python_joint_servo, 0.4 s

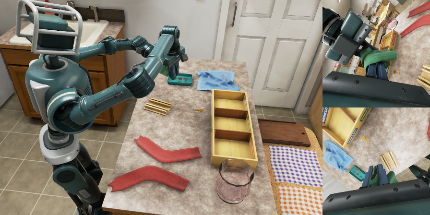R joints 127 28 -106 79 -63 88 114, 524 -126 228, 19 9 -98, -89 -41 -21, 14. L joints 82 26 -64 104 71 -39 120, 507 -97 245, 41 -88 -24, -32 11 -94, 4. Torso joints 474. Base. Camera 37 -1117 900, 31 72 -62, 92 -38 1
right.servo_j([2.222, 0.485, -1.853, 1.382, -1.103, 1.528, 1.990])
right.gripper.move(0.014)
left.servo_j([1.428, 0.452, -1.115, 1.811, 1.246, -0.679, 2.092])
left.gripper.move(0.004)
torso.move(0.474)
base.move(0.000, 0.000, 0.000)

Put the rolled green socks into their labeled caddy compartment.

right.servo_j([2.223, 0.487, -1.851, 1.390, -1.102, 1.526, 1.987])
right.gripper.move(0.007)
left.servo_j([1.430, 0.449, -1.115, 1.807, 1.235, -0.682, 2.103])
left.gripper.move(0.019)
